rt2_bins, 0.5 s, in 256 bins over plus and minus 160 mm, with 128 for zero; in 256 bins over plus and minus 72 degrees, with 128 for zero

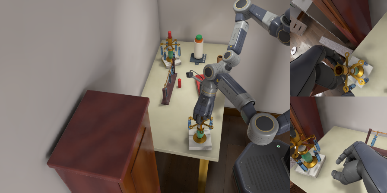R 473 -102 142, 10 62 -78, 99 -15 0, 9, tips 15 30 125, 15 64 125, 6 44 74, -10 40 66, -21 39 60. L 536 47 205, -12 -17 -98, -57 -80 20, 24, tips 15 -29 124, 25 -66 125, 6 -68 125, -10 -40 61, -21 -39 55. Base. Camera 724 830 1215, 5 -68 -73, -99 5 -11

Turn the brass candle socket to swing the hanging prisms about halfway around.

0 128 128 128 128 128 128 232 128 128 128 128 128 128 128 128 128 128 128 128 128 128 128 128 128 129 128 128 118 231 127 131 130 128 127 129 128 126 129 128 127 125 127 127 126 128 128 128
